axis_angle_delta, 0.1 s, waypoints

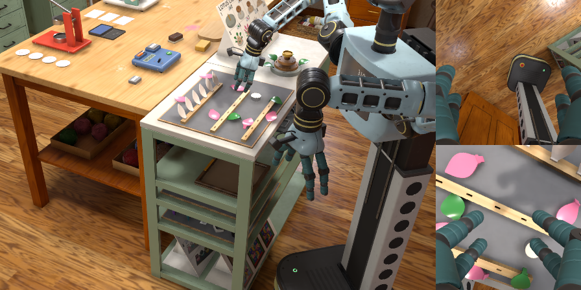R 312 -453 970, 23 -12 -97, -26 -96 5, 52, tips 19 -34 132, 19 34 131, -19 34 131, -19 -34 131. L 431 349 1190, 0 0 -100, 24 -97 0, 112, tips 19 66 131, 19 -66 131, -19 -66 131, -19 66 131. Base. Camera 855 1163 1918, -22 -78 -59, -97 25 3

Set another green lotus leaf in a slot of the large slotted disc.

right position: 4.9 6.7 -0.6; rotation: 0.37 0.08 0.93 7.7; gripper: 5.2; thumb: 0.0 0.0 0.0; index: 0.0 0.0 0.0; middle: 0.0 0.1 0.0; ring: 0.0 0.0 0.0
left position: -0.1 -0.1 0.0; rotation: 0.10 0.38 -0.92 0.3
base: 0.0 0.1 0.0
